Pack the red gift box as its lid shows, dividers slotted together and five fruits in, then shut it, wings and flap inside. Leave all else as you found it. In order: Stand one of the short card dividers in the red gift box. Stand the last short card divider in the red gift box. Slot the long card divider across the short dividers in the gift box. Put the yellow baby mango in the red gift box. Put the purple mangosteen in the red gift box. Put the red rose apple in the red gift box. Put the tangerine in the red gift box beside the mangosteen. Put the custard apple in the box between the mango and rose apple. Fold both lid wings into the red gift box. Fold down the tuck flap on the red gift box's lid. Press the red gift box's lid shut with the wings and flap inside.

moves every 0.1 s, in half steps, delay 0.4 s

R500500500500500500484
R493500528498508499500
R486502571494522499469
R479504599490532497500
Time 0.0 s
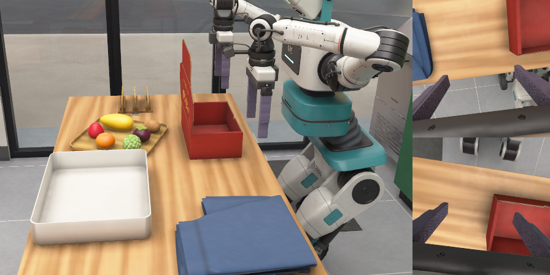C524 R518639668500600500514500401128e519583742 L540640573500600500486500599128e609577546

R479504605490534497460
R477504604490534497470e544524612
R477504604493534497475e552524605
R479502605493532497500e556530596
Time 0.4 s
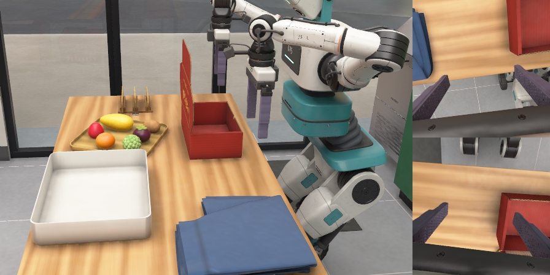C524 R515640678500600497503497400122e520584751 L539640573500600500486500599128e609578546

R479502605492532498485e562534589
R477504604492532498500e566534580
R477504604493534497484
R475504603493534497500
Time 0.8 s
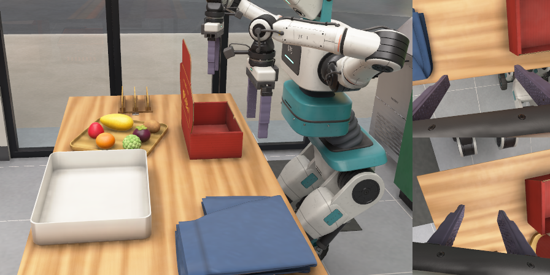C524 R510640701500599489477489403065e529590776 L540640573500600500486500599128e609578546

R475502603492532498500
R483502576494524499500
R493502534
R497500505
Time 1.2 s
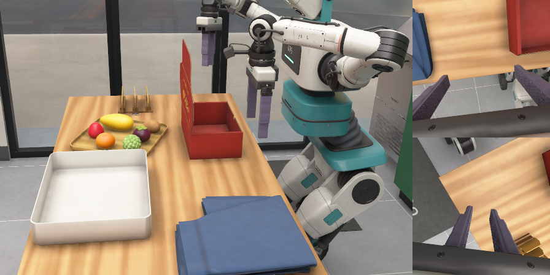C524 R505641724498598482454483413034e544598794 L540640573500600500486500599128e609578546

hold
hold
hold
L500498500
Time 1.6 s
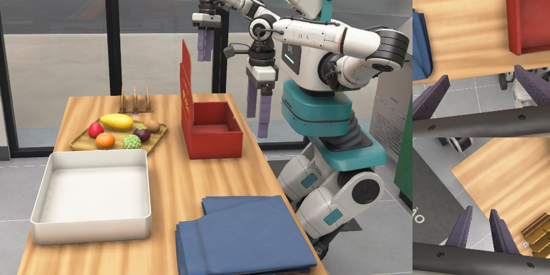C524 R503642737496597478442480421034e554604802 L540640573500600500486500599128e609578546

R500490500e500486500 L500490500e500490500
R500476500e500472500 L500476500e500476500
R500460500e500460500 L500462500e500462500
R500452500e498454499 L500452500e499454502
R500446500e496452498 L500446500e501452503
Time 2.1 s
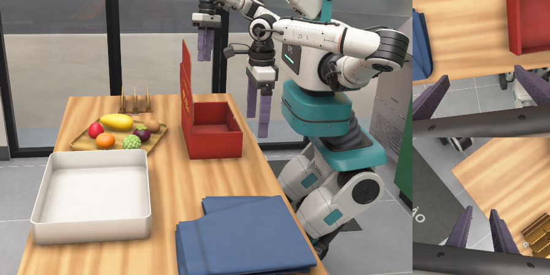C524 R503641737496598479442480421034e554602801 L539639573500600500486500599128e609577546

R501452498e498456499 L500450500e501456503
R501462498e500462500 L500462500e500462500
R500464500e500462500 L500466500e500462500
R500462500e500462500 L500462500e500462500
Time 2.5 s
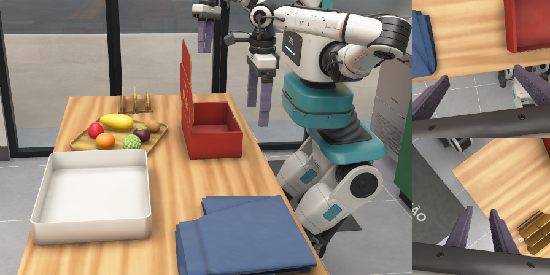C524 R502632737496598479442480421034e554595801 L539630573500600500486500599128e609570546

R500462500e500462500 L500462500e500462500
R500468500e502464501 L500468500e499464497
R500480500e504470502 L500480500e500472496
hold
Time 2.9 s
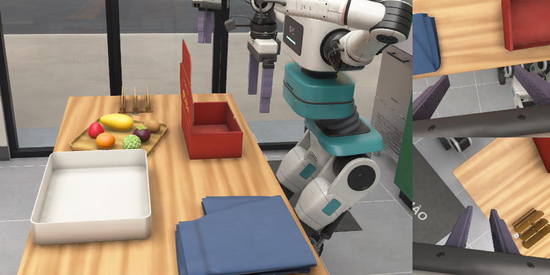C524 R502623737496598479442480421034e553586801 L539621573500600500486500599128e609561546

hold
hold
L500498500
hold
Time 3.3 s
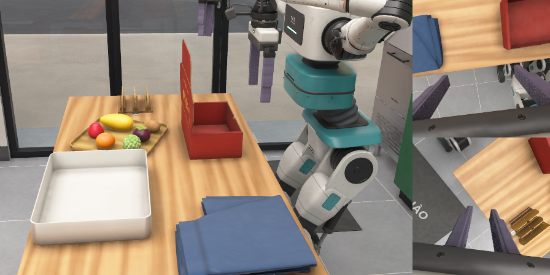C524 R503617736496598479442480421034e554579801 L539615573500600500486500599128e609553546

B502500504
B508500515
B516500532
L499502497 B523501549
R497500496 B529502560
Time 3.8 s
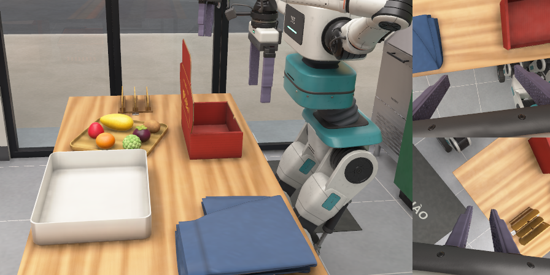C524 R503617737496598478442480421034e554578801 L540615573500600500486500599128e609553546

R498500496 B532502564
B531502563
B527501556
B521501543
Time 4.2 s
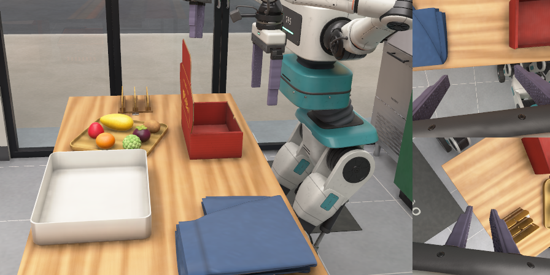C524 R489617723499598478452480415034e528578790 L544615564500600500475500597128e618553545

R503498503 B512501526
hold
L500498503
hold
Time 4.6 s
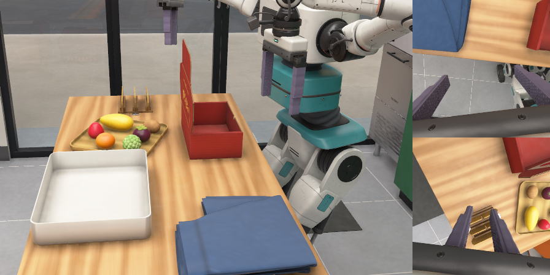C524 R471617699503598478466481408034e503578775 L552615552500600500459500591128e627554545

R499500501
hold
hold
hold
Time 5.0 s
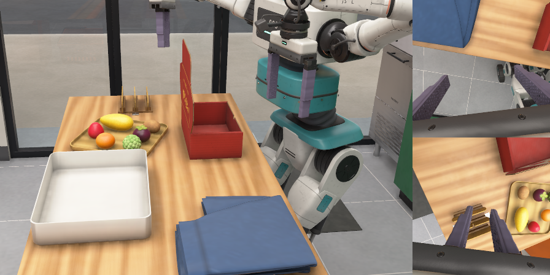C524 R468617692503598479471481406034e495578770 L555615549500600500455500589128e629553545

E488498
E461494
E428488
E402484
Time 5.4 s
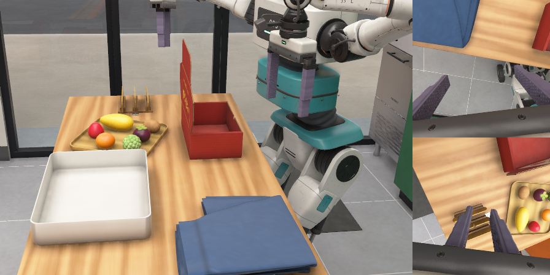C524 R468617693503598478470480407034e496578770 L554615549500600500455500589128e629553545

E392482
E403484
E433489
hold
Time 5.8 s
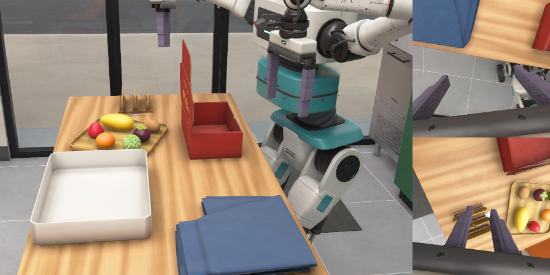C524 R467617693503598478470480407034e496578770 L554615549500600500455500589128e629553545

hold
hold
hold
hold
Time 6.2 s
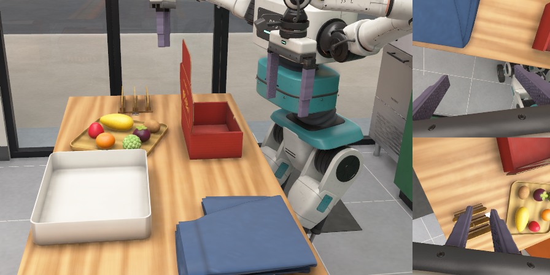C524 R467617693503598478470480407034e496578770 L554615549500600500455500589128e629553545

hold
R493516505502516498500
R484530512507530497500
R481536515507536497500
R482536513507536497500
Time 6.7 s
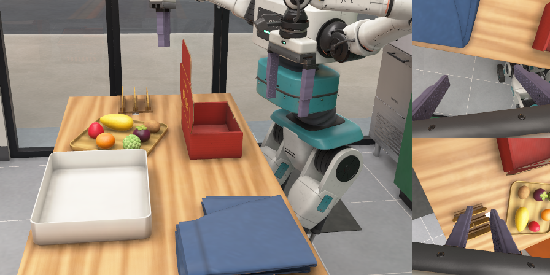C524 R467617693503598478470480407034e496578770 L554615549500600500455500589128e629553545

R486530510506530499500
R489522506504524499500
R491520507504520499500
R490520509504520499500
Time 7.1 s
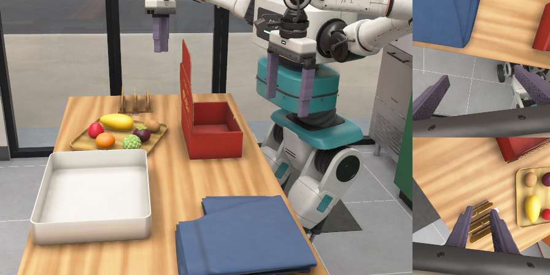C524 R464623695501598482451485414034e496580771 L554615549500600500455500589128e629553545

R489520506504520499500
R489520506504520499500
R491520507504520499500
R491522507504522499500
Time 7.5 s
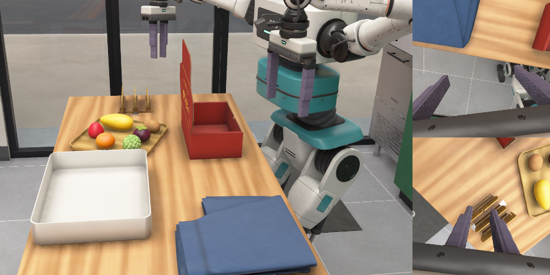C524 R462628697499599486436489424034e496581771 L554615549500600500455500589128e629553545

R487526506504526499500
R485532508507532497500
R485534508507534497500
R485534506507532497500
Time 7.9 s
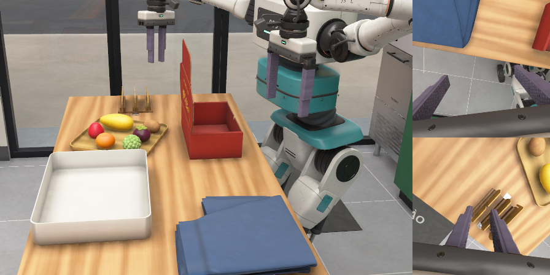C524 R460633698498599489424492435034e495582770 L554615549500600500455500589128e629553545

R488532502506532499500e491498490
R488534500506532499500e490498488
R486536500507534497500e487500484
R488536500507532497500
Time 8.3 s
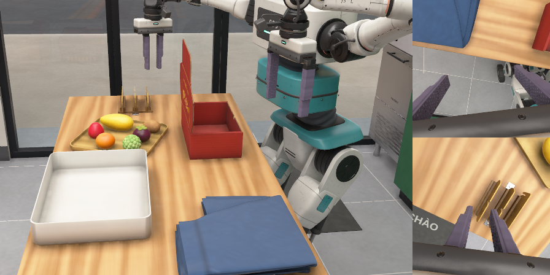C524 R456641700499600495410497457034e493583768 L554615549500600500455500589128e629553545

R492520501504520499500
hold
R500500500
R500500500
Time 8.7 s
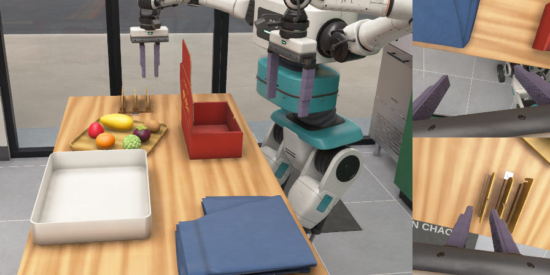C524 R453648700500600499402500478034e491583766 L554615549500600500455500589128e629553545

R498504498
R496522489500502500500
R493544479500504500500
R495552481
R498552489
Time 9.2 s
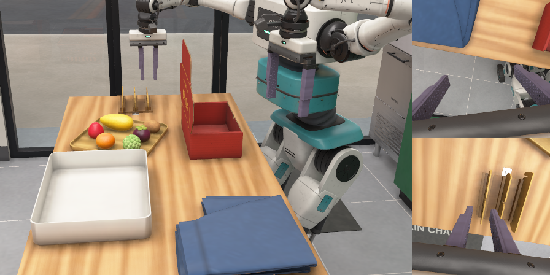C524 R453649700500600500401500484034e490583764 L554615549500600500455500589128e629553545

R499550496
R498544498
R500526500
R500508500
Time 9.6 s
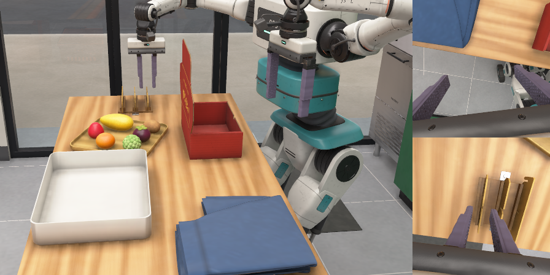C524 R452657696500600501401501485034e488585762 L554615549500600500455500589128e629553545

hold
R500500500500500500466
hold
hold
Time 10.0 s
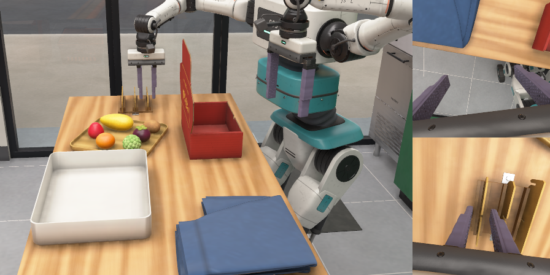C524 R451666696500600501401500485034e487588761 L554615549500600500455500589128e629553545

hold
hold
hold
R500494500
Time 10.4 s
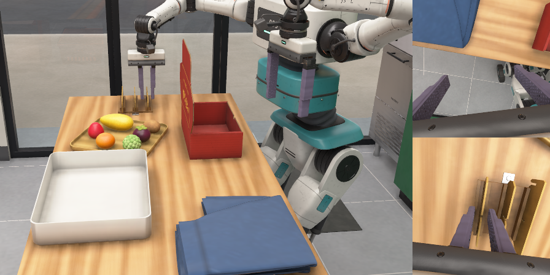C524 R452666696500600500401500485015e487588761 L554615549500600500455500589128e629553545

R500472500
R502448498
R507430497500498500500
R517426495500494500500e507474507
R543444485500482500500e505478505
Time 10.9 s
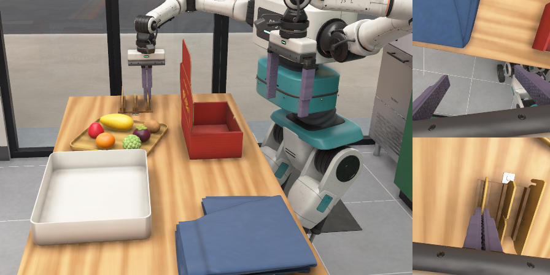C524 R452666696500600500401500485002e487588761 L554615549500600500455500589128e629553545

R567466473500470500500e502486500
R582478469500464498500
R586482468500464498500
R587484466500464498500
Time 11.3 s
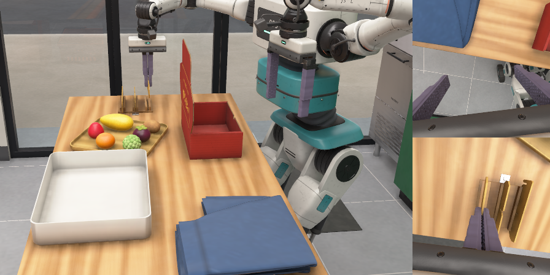C524 R453652695500600500401500483002e488584762 L554615549500600500455500589128e629553545

R587486466500462498500
R583488463500462498500
R582488457498462498500
R577490450498464498500e476474447
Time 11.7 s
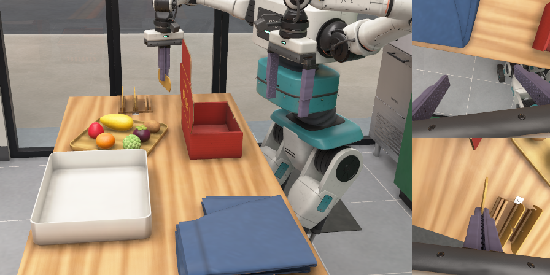C524 R470646689499600500409499460002e488581762 L554615549500600500455500589128e629553545

R572494443500464498500e470472434
R569498439500464498500
R566500434498462500500
R559500429498462500500
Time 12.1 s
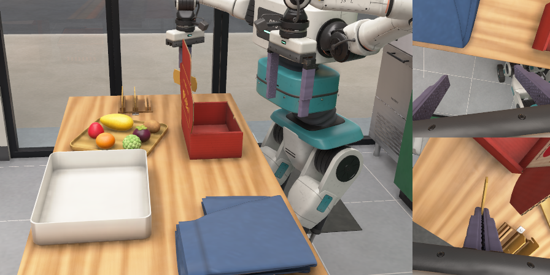C524 R491643679500600500426500432002e483577752 L554615549500600500455500589128e629553545

R551500423498462498500
R540502419500464498500
R528502415500464500500e498492400
R521502410498464500500e506494406
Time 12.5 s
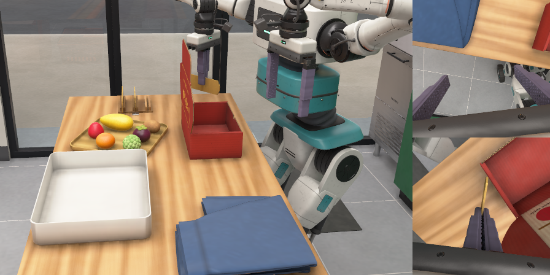C524 R505642665499600500448500414002e477573732 L554615549500600500455500589128e629553545

R515502409498464500500
R509502422498468500500
R504502438498474500500
R503502444498478500500
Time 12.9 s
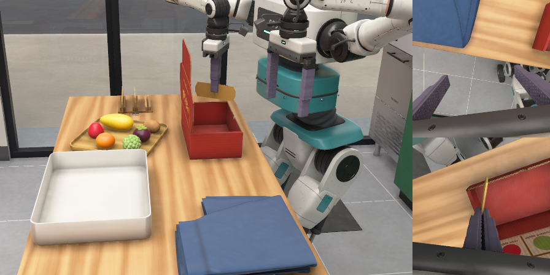C524 R513642650500600501470501404002e476572714 L554615549500600500455500589128e629553545

R503504444498478500500
R500508437498474502500
R497512435498474502500
R497508459498484500500
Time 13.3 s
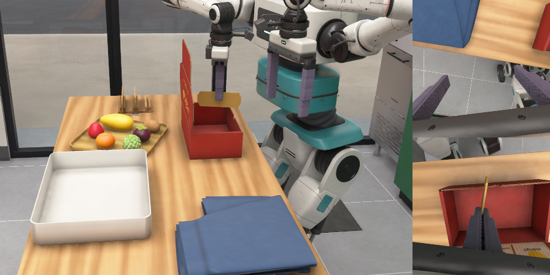C524 R515643631500600501496501400002e479573695 L554615549500600500455500589128e629553545

R498502486
hold
R500500502
hold
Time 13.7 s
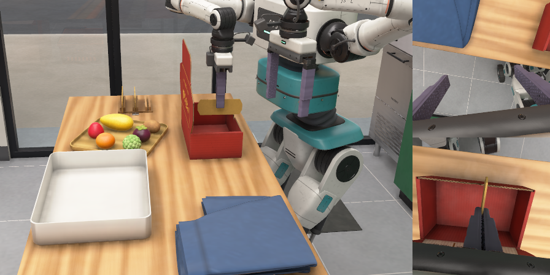C524 R515645619500600501513501401002e482575686 L554615549500600500455500589128e629553545

hold
R483506495
R469514489500502500500
R475532490
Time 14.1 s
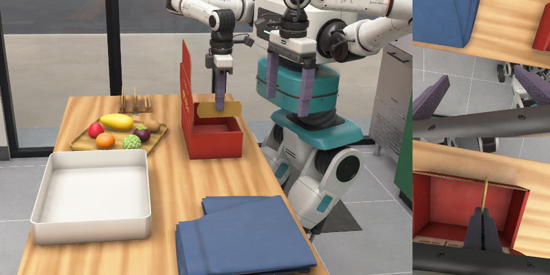C524 R515645618500600500515500401002e482576685 L554615549500600500455500589128e629553545

R488548496
R496558497500500502500
R498560500
R500558500
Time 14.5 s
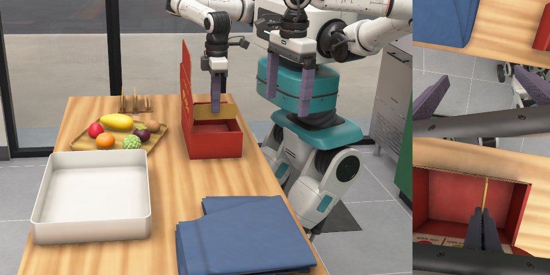C524 R511648616501600500514500401002e481578685 L554615549500600500455500589128e629553545

R502550500
R500538500
R500526500
R500512500
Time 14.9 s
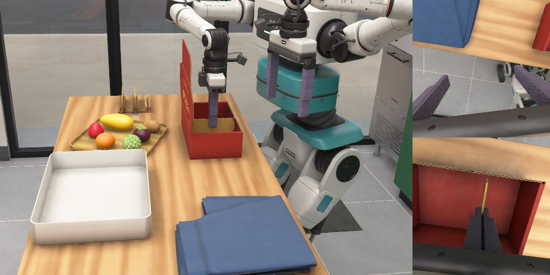C524 R510660616500600500514500401002e481583684 L554615549500600500455500589128e629553545

R500504500
hold
hold
R500500500500500500532
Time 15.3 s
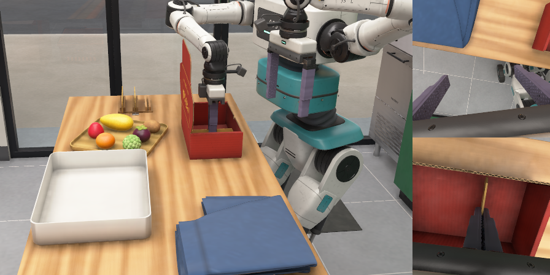C524 R510667616500600500514500401002e481588684 L554615549500600500455500589128e629553545

hold
hold
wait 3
R500484500
R500456500
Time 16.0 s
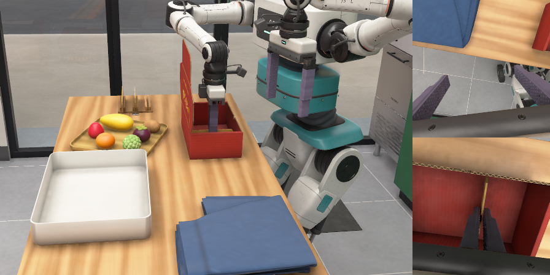C524 R510667616500600500514500401019e481588684 L554615549500600500455500589128e629553545

R500430502
R499416504e500452510
R496426526500510498500e493454529
R491454563500524500500
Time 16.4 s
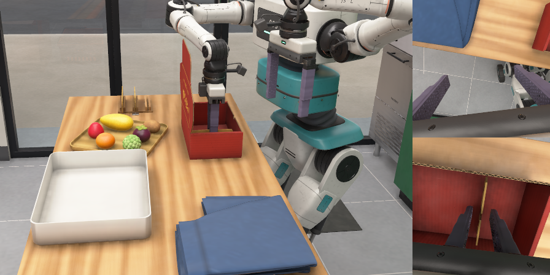C524 R510663616500600500514500401034e481586684 L554615549500600500455500589128e629553545

R487476589500532500500
R486484599502536498500
R485488601502538498500
R485490603502538500500
